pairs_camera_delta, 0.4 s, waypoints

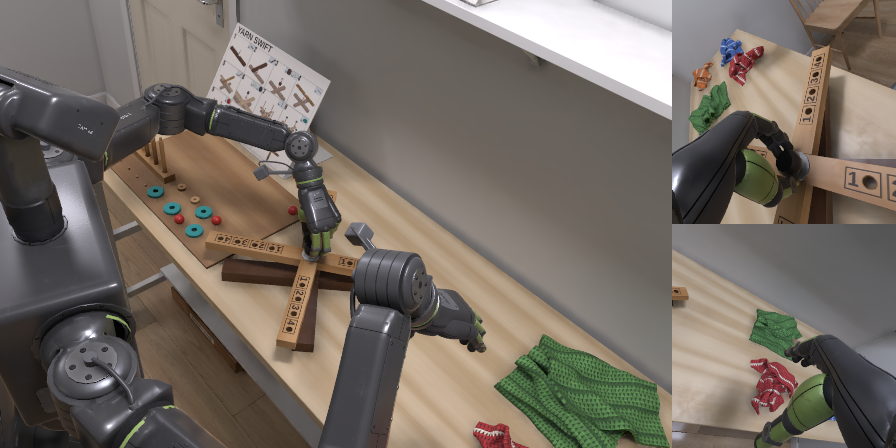R 127 169 808, -9 73 67, 89 -24 39, 96, tips 15 -12 123, 21 106 124, 4 106 125, -13 107 122, -28 104 102. L -54 48 1287, -9 73 68, -47 -63 61, 27, tips 15 -27 124, 24 -69 125, 6 -68 124, -10 -43 56, -22 -42 51. Base. Camera 1023, 9 -73 -67

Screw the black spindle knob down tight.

R: position x=+0 y=+1 z=+0 rotation rx=-0.1 ry=+0.0 rz=+0.0 | L: position x=-1 y=+2 z=-1 rotation rx=-5.2 ry=+33.0 rz=+31.0 grip=-16 thumb thumb_x=+0 thumb_y=-15 thumb_z=-4 index index_x=-1 index_y=+10 index_z=-3 middle middle_x=+0 middle_y=+7 middle_z=-2 ring ring_x=+0 ring_y=+0 ring_z=+0 little little_x=+0 little_y=+0 little_z=+0 | base forward=+0 left=+0 turn_left=+0.0
